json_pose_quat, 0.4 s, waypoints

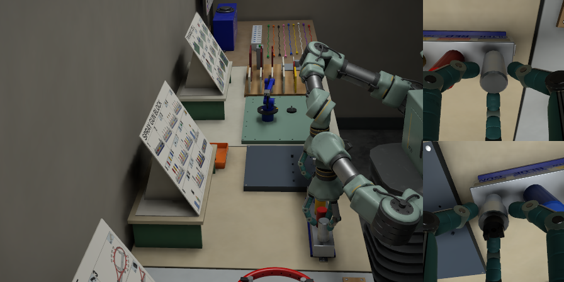R 399 -33 86, 0 0 -100, 73 69 0, 41, tips 0 -29 146, 25 14 147, -25 14 146. L 422 222 90, 0 0 -100, -43 90 0, 38, tips 0 27 147, 23 -14 147, -23 -14 147. Base. Camera 693 1539 1037, 2 -89 -46, -100 0 -5
{"right": {"position": [0.399, -0.033, 0.086], "rotation": [0.001, 0.396, 0.918, 0.001], "gripper": 0.041, "thumb": [0.000, -0.029, 0.146], "index": [0.025, 0.014, 0.147], "middle": [-0.025, 0.014, 0.146]}, "left": {"position": [0.422, 0.222, 0.090], "rotation": [0.001, -0.221, 0.975, 0.000], "gripper": 0.038, "thumb": [0.000, 0.027, 0.147], "index": [0.023, -0.014, 0.147], "middle": [-0.023, -0.014, 0.147]}, "base": [0.000, 0.000, 0.000]}

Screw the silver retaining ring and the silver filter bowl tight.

{"right": {"rotation": [0.001, 0.394, 0.919, 0.001], "gripper": 0.032, "thumb": [0.000, -0.024, 0.146], "index": [0.020, 0.011, 0.147], "middle": [-0.021, 0.012, 0.146]}, "left": {"position": [0.423, 0.222, 0.090], "rotation": [0.001, -0.225, 0.974, 0.000], "gripper": 0.028, "thumb": [0.000, 0.021, 0.147], "index": [0.019, -0.011, 0.147], "middle": [-0.018, -0.011, 0.147]}}
